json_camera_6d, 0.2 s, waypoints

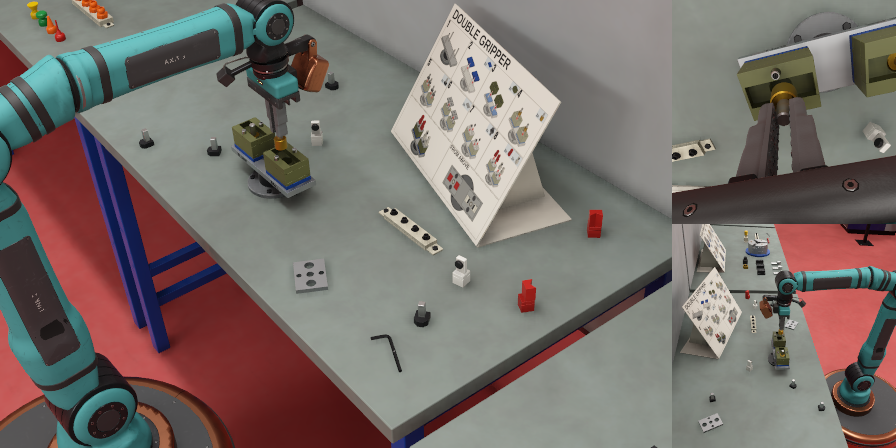R -107 -181 1798, 8 78 62, -56 -48 68, 11. Base. Camera 1119, -8 -78 -62
{"arm": {"position": [-0.107, -0.181, 1.798], "rotation": [-0.825, 0.400, -0.399, -0.559, -0.478, 0.678], "gripper": 0.011}, "base": [0.000, 0.000, 0.000]}

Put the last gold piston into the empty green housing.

{"arm": {"position": [-0.101, -0.177, 1.800], "rotation": [-0.820, 0.407, -0.403, -0.566, -0.470, 0.677], "gripper": 0.000}, "base": [0.000, 0.000, 0.000]}
